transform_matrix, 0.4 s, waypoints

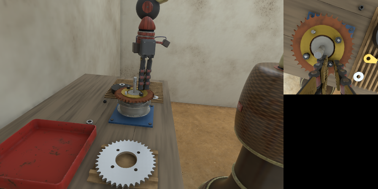R 622 139 129, 0 0 -100, 52 -86 0, 13. Camera 465 744 356, 23 -89 -40, -96 -28 6
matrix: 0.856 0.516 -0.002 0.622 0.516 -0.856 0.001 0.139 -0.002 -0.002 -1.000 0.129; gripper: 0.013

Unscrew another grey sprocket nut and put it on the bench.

matrix: 0.475 0.880 -0.005 0.624 0.880 -0.475 -0.002 0.139 -0.004 -0.003 -1.000 0.129; gripper: 0.008
